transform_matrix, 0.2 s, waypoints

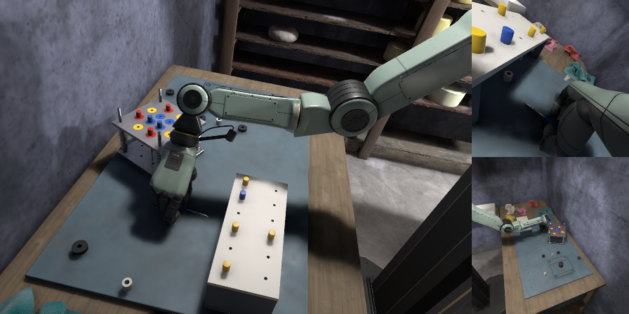R 693 202 890, -1 0 -100, 13 99 0, 12, tips 22 35 128, 23 78 130, 8 52 89, -13 48 80. Base. Camera 547 664 1493, 5 -75 -66, -98 -17 12
matrix: -0.992 0.127 -0.007 0.693 0.127 0.992 -0.001 0.202 0.007 -0.001 -1.000 0.890; gripper: 0.012; thumb: 0.022 0.035 0.128; index: 0.023 0.078 0.130; middle: 0.008 0.052 0.089; ring: -0.013 0.048 0.080
base: 0.000 0.000 0.000

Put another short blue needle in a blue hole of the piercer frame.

matrix: -0.992 0.127 -0.006 0.693 0.127 0.992 -0.001 0.202 0.006 -0.001 -1.000 0.891; gripper: 0.009; thumb: 0.022 0.038 0.128; index: 0.023 0.075 0.130; middle: 0.008 0.052 0.090
